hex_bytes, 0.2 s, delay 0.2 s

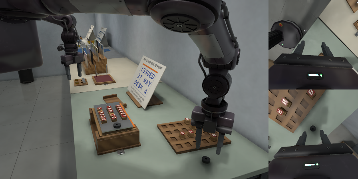R 223 385 504, 1 100 0, 88 0 -48, 48. L -332 311 1035, 0 100 0, 60 0 80, 60. Base. Camera 1203, 0 36 93, 100 1 0

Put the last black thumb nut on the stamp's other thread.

8038028358008008008F7800800800800800800744800800800
